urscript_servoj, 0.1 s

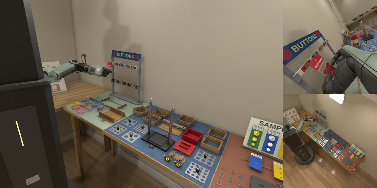R joints 51 16 79 109 67 -26, 322 -627 245, 22 -91 -34, -97 -23 1, 24, tips 22 27 129, 22 86 130, 8 54 76, -14 51 68. Torso joints 737. Base. Camera -827 -32 552, 72 -60 -36, -63 -78 4
servoj([0.8883, 0.2812, 1.3817, 1.9044, 1.1706, -0.4482])
rq_move(201)
set_thumb([0.022, 0.027, 0.129])
set_index([0.022, 0.086, 0.130])
set_middle([0.008, 0.054, 0.076])
set_ring([-0.014, 0.051, 0.068])
set_torso([0.737])
set_base([0.000, 0.000, 0.0000])

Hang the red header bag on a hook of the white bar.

servoj([0.8954, 0.3050, 1.3154, 1.8568, 1.1386, -0.3713])
rq_move(235)
set_thumb([0.022, 0.032, 0.127])
set_index([0.023, 0.079, 0.128])
set_ring([-0.014, 0.051, 0.069])
set_base([0.000, 0.000, 0.0001])
